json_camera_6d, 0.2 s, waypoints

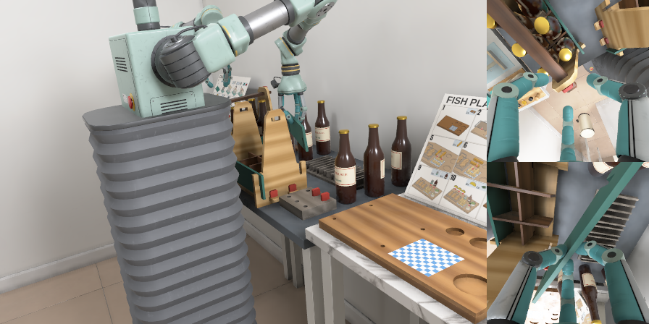R 171 -143 1345, 11 94 31, 99 -14 6, 15, tips 0 -9 148, 16 10 146, -16 10 147. L -85 -306 1551, 13 95 29, 44 21 -87, 63, tips 0 39 147, 34 -20 147, -34 -20 147. Base. Camera 538, -11 -94 -31
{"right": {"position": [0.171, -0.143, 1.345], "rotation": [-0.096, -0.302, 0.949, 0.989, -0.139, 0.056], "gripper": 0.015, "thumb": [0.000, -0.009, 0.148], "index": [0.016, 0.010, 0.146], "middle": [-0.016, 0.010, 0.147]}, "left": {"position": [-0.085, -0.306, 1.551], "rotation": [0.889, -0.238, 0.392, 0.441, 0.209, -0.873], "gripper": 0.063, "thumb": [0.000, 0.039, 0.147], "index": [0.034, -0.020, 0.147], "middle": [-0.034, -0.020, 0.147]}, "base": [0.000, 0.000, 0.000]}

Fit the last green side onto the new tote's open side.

{"right": {"position": [0.141, -0.137, 1.351], "rotation": [-0.283, -0.269, 0.921, 0.952, -0.194, 0.236], "gripper": 0.000, "thumb": [0.000, 0.002, 0.143], "index": [0.013, 0.001, 0.144], "middle": [-0.013, 0.001, 0.145]}, "left": {"position": [-0.085, -0.306, 1.551], "rotation": [0.889, -0.238, 0.392, 0.441, 0.210, -0.873], "gripper": 0.062, "thumb": [0.000, 0.040, 0.146], "index": [0.035, -0.020, 0.147], "middle": [-0.035, -0.020, 0.147]}, "base": [0.000, 0.000, 0.000]}
